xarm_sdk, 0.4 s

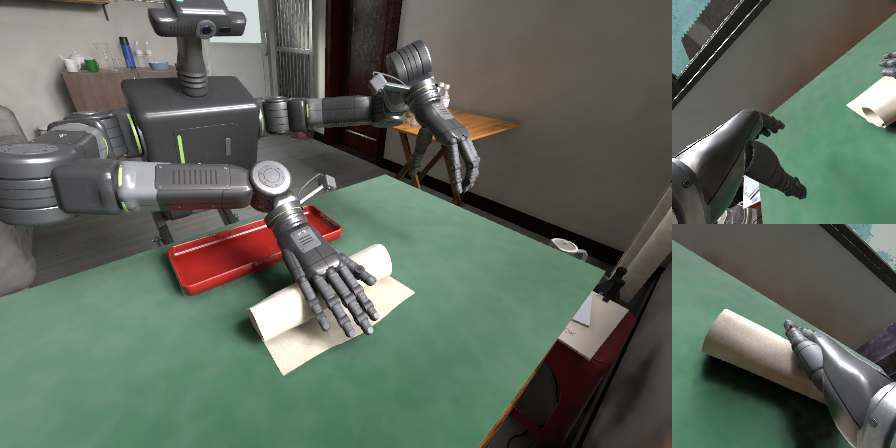R 684 16 -6, 28 11 -95, 96 -7 27, 28, tips 55 104 74, 26 141 101, 4 153 102, -18 145 97, -40 122 87. L 647 284 139, 9 0 -100, -100 0 -9, 95, tips 15 8 124, 21 -101 126, 4 -103 126, -13 -103 122, -28 -100 105. Base. Camera 961 -208 368, -67 53 -53, 60 80 3
right.set_servo_cartesian([684.1, 15.7, -6.3, 164.2, -7.1, 87.9])
right.set_gripper_position(247)
right.move_thumb(55.3, 104.1, 73.8)
right.move_index(26.2, 140.6, 100.7)
right.move_middle(4.4, 153.4, 102.2)
right.move_ring(-17.8, 144.8, 97.1)
right.move_little(-39.6, 121.7, 86.9)
left.set_servo_cartesian([647.1, 284.4, 138.6, -175.0, 0.0, -90.1])
left.set_gripper_position(843)
left.move_thumb(15.0, 8.4, 124.2)
left.move_index(20.8, -101.0, 125.8)
left.move_middle(3.9, -102.5, 125.5)
left.move_ring(-12.6, -102.8, 121.6)
left.move_little(-27.7, -100.2, 104.5)
base.move(0.0, 0.0, 0.0)

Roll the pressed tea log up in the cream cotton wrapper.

right.set_servo_cartesian([749.2, 14.8, -16.9, 161.9, -6.8, 88.2])
right.set_gripper_position(239)
right.move_thumb(55.2, 103.9, 74.2)
right.move_index(26.4, 142.0, 98.4)
right.move_middle(4.5, 153.2, 102.2)
right.move_ring(-18.0, 144.6, 96.9)
right.move_little(-40.0, 122.6, 85.2)
left.set_servo_cartesian([647.5, 284.6, 138.4, -175.1, 0.0, -90.1])
left.set_gripper_position(840)
left.move_thumb(15.1, 8.7, 124.4)
left.move_index(20.8, -102.8, 125.9)
left.move_middle(3.9, -102.7, 125.5)
left.move_ring(-12.6, -103.1, 121.6)
left.move_little(-28.0, -101.6, 104.2)
base.move(0.1, 0.0, 0.0)
